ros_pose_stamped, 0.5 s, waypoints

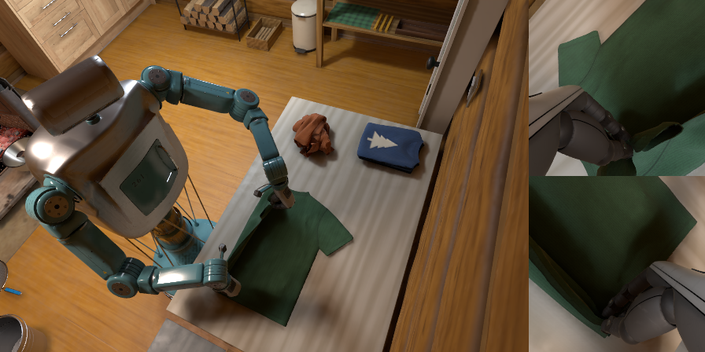R 418 -165 46, -64 -1 -76, 76 0 -64, 0, tips 15 39 124, 22 53 126, 3 47 123. L 473 169 85, -53 0 -85, -85 0 53, 0, tips 15 -38 125, 21 -51 126, 2 -48 124. Base. Camera 825 -354 1223, -32 45 -83, 89 43 -11
right_pose: {position: {x: 0.4181, y: -0.1650, z: 0.0464}, orientation: {x: -0.662, y: -0.667, z: 0.245, w: 0.240}}
right_gripper: {position: 0.0000}
right_thumb: {thumb_x: 0.0152, thumb_y: 0.0386, thumb_z: 0.1245}
right_index: {index_x: 0.0219, index_y: 0.0526, index_z: 0.1257}
right_middle: {middle_x: 0.0029, middle_y: 0.0468, middle_z: 0.1227}
left_pose: {position: {x: 0.4732, y: 0.1685, z: 0.0848}, orientation: {x: 0.681, y: -0.679, z: -0.193, w: 0.194}}
left_gripper: {position: 0.0000}
left_thumb: {thumb_x: 0.0147, thumb_y: -0.0380, thumb_z: 0.1255}
left_index: {index_x: 0.0214, index_y: -0.0512, index_z: 0.1259}
left_middle: {middle_x: 0.0023, middle_y: -0.0476, middle_z: 0.1239}
base: {forward: 0.0000, left: 0.0000, turn_left: 0.000}

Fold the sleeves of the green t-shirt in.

right_pose: {position: {x: 0.4313, y: -0.1647, z: 0.0404}, orientation: {x: -0.650, y: -0.656, z: 0.274, w: 0.270}}
right_thumb: {thumb_x: 0.0199, thumb_y: 0.0742, thumb_z: 0.1057}
right_index: {index_x: 0.0184, index_y: 0.0282, index_z: 0.1126}
right_middle: {middle_x: 0.0047, middle_y: 0.0406, middle_z: 0.1182}
left_pose: {position: {x: 0.5049, y: 0.1683, z: 0.0505}, orientation: {x: 0.676, y: -0.674, z: -0.211, w: 0.209}}
left_thumb: {thumb_x: 0.0196, thumb_y: -0.0780, thumb_z: 0.1046}
left_index: {index_x: 0.0181, index_y: -0.0242, index_z: 0.1119}
left_middle: {middle_x: 0.0051, middle_y: -0.0388, middle_z: 0.1187}
base: {forward: 0.0000, left: 0.0002, turn_left: 0.000}
